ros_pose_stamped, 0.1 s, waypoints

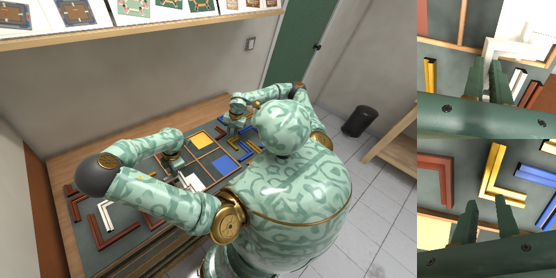R 456 -167 78, -1 1 -100, -87 -49 0, 24. L 400 219 92, 0 1 -100, -100 -1 0, 9. Base. Camera -29 414 773, 53 -46 -71, -60 -80 7
right_pose: {position: {x: 0.4557, y: -0.1667, z: 0.0783}, orientation: {x: -0.864, y: 0.503, z: 0.005, w: 0.003}}
right_gripper: {position: 0.0239}
left_pose: {position: {x: 0.4002, y: 0.2192, z: 0.0917}, orientation: {x: -0.710, y: 0.705, z: 0.002, w: 0.003}}
left_gripper: {position: 0.0094}
base: {forward: 0.0000, left: 0.0000, turn_left: 0.000}

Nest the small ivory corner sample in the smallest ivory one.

right_pose: {position: {x: 0.4897, y: -0.2547, z: 0.0683}, orientation: {x: -0.791, y: 0.612, z: 0.003, w: 0.000}}
left_pose: {position: {x: 0.3862, y: 0.1922, z: 0.0867}, orientation: {x: -0.709, y: 0.705, z: 0.002, w: 0.002}}
left_gripper: {position: 0.0004}
base: {forward: 0.0001, left: 0.0001, turn_left: 0.000}
